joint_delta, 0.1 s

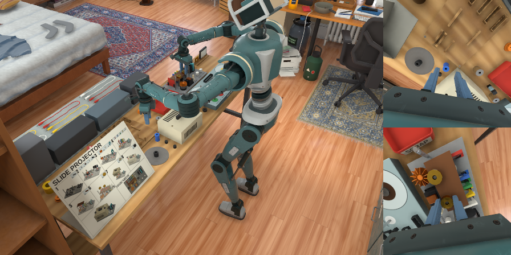R joints 77 21 -87 76 -101 85 -25, 526 -86 95, 0 1 -100, 99 -16 0, 28. L joints 94 84 -101 101 89 -82 -135, 389 467 150, 0 0 -100, 46 -89 0, 37. Torso joints 444. Base. Camera -457 1410 1201, 39 -63 -67, -85 -52 -1

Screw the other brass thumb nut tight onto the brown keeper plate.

R500502500502500500508490 L500500500501500500501500 B500500500
